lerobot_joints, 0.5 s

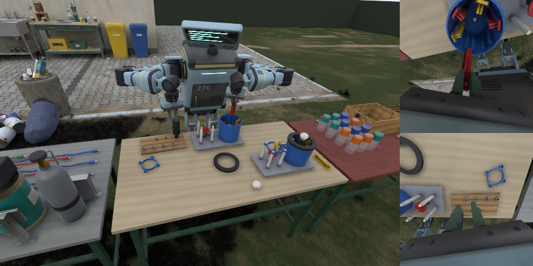R joints 122 65 -93 119 -82 94 -140, 414 -309 270, 1 0 -100, 25 -97 0, 23. L joints 118 26 -91 119 -57 101 66, 283 110 276, -41 23 -88, -49 -87 0, 13. Torso joints 460. Base. Camera 1294 -402 833, -77 22 -59, 24 97 4
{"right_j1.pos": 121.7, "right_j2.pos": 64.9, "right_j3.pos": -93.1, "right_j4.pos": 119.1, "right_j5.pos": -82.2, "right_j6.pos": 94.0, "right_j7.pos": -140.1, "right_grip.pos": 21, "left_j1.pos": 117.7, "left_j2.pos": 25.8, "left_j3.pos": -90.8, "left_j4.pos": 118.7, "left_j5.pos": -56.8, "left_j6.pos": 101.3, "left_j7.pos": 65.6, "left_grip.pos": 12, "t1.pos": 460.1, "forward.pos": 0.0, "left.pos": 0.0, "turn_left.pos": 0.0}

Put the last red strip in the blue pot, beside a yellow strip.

{"right_j1.pos": 121.7, "right_j2.pos": 64.9, "right_j3.pos": -93.1, "right_j4.pos": 119.1, "right_j5.pos": -82.2, "right_j6.pos": 94.0, "right_j7.pos": -140.1, "right_grip.pos": 21, "left_j1.pos": 116.4, "left_j2.pos": 25.8, "left_j3.pos": -91.7, "left_j4.pos": 119.0, "left_j5.pos": -58.6, "left_j6.pos": 100.5, "left_j7.pos": 65.3, "left_grip.pos": 8, "t1.pos": 460.2, "forward.pos": 0.0, "left.pos": -0.2, "turn_left.pos": 0.0}
